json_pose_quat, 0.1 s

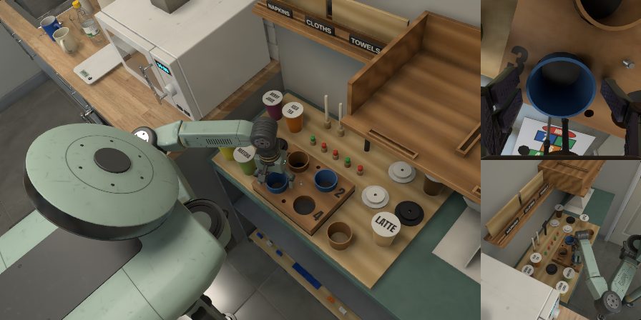R 525 83 79, 0 0 -100, 43 -90 0, 90. Base. Camera 153 -484 1128, 27 55 -79, 72 -66 -21
{"arm": {"position": [0.525, 0.083, 0.079], "rotation": [0.001, -0.976, -0.220, 0.000], "gripper": 0.090}, "base": [0.000, 0.000, 0.000]}

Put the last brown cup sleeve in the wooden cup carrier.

{"arm": {"position": [0.525, 0.082, 0.092], "rotation": [0.001, -0.975, -0.220, -0.001]}}
